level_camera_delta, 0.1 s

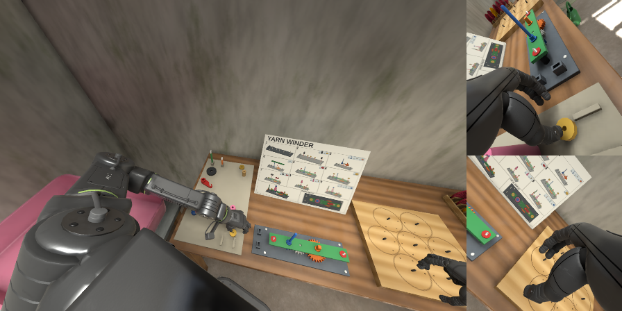R 494 489 44, 0 100 0, 8 0 100, 48, tips 13 9 105, 20 70 105, 6 70 105, -9 34 55, -18 33 50. L 17 650 218, 0 100 -1, -100 0 1, 39, tips 13 -14 104, 20 -65 105, 5 -65 105, -9 -34 56, -18 -33 50. Base. Camera 700, 0 72 70, 100 0 0

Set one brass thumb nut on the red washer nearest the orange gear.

R500500500t500500500i500499500m500499500r500500500l500500500 L483508498500500501501t500500500i500500500m500500500r500500500l500500500 B500500500
